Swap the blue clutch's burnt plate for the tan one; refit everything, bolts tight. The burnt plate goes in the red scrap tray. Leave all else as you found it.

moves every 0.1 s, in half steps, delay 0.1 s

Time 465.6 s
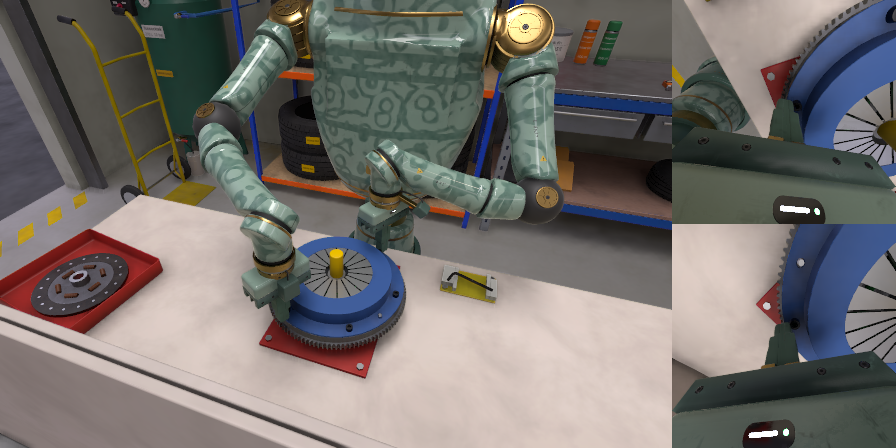C537 R480640366500600500576500565000e446572429 L530641414500600501424501435000e600598399

R495498498 L511500500
R517498455 L487500541
R521498469 L480500529
R512500512 L490498487
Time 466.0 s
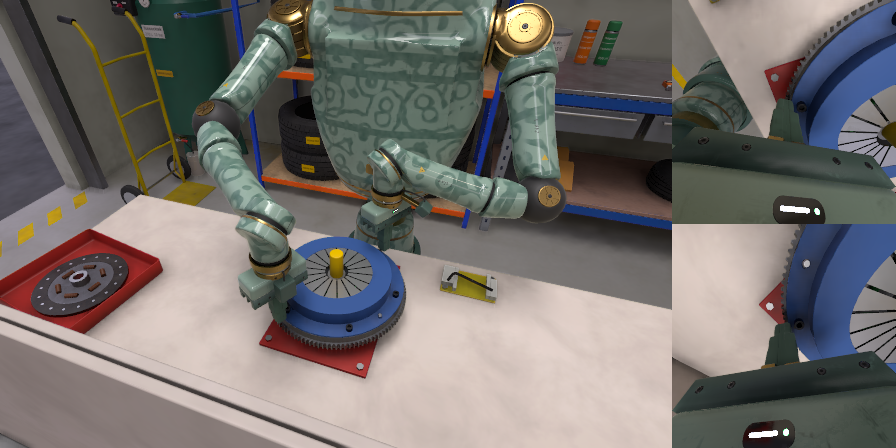C537 R480640364501600500576499565000e446571428 L531641417500600500424500435000e601598399

R489500540 L510498465
R478500538 L525498467e534496498
R495500498 L510498502e510506507
R517498455 L487500541
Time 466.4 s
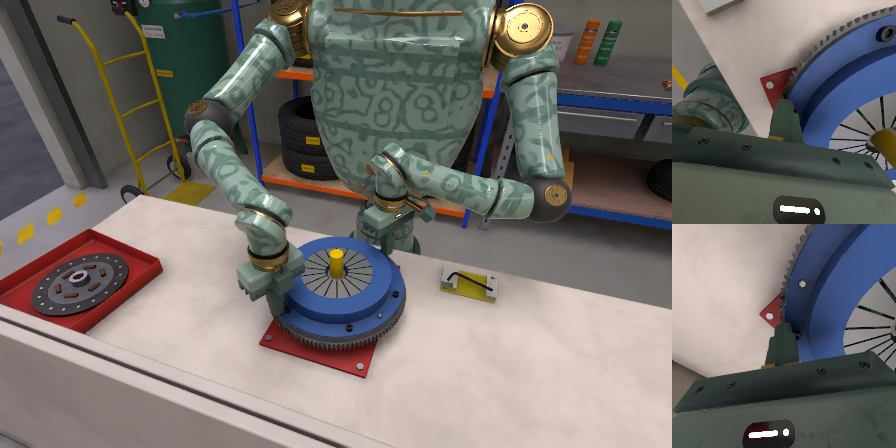C537 R477640369500600500576500565000e442571431 L533641411500600500424500435000e603597398

R521498469 L482500528
R512498512 L490500487
R488498538 L509498465
R478498538 L525498467
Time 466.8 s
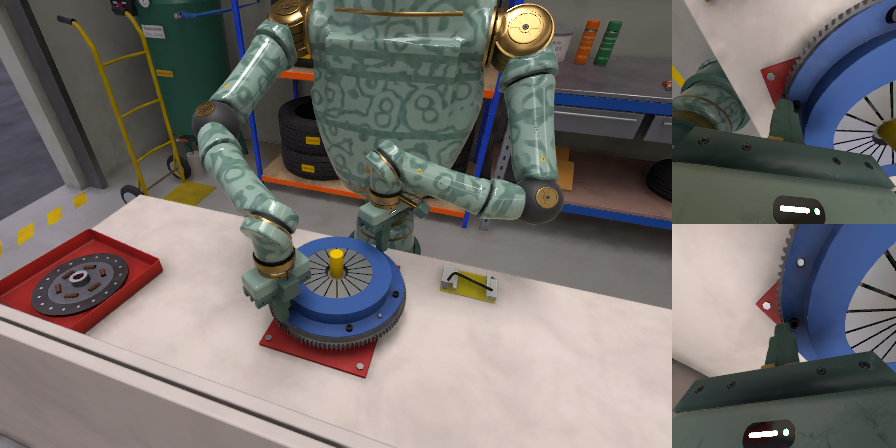C537 R480640366500600499576500565000e446571429 L530641415500600501424501435000e600598399

R492498501 L514496498
R512496458 L494494540
R512496458 L490498542
hold
